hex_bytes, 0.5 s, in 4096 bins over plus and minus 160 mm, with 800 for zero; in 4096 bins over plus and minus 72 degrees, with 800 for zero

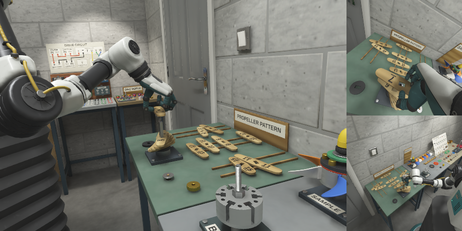R -57 160 752, -12 98 17, 98 9 17, 20, tips 17 22 107, 17 69 108, 6 45 63, -10 43 56, -22 42 51. Base. Camera 322, -2 22 97, 100 7 0

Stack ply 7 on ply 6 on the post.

7C38209348077FF802F3D800800800800800800800800800800800800800800800800800800
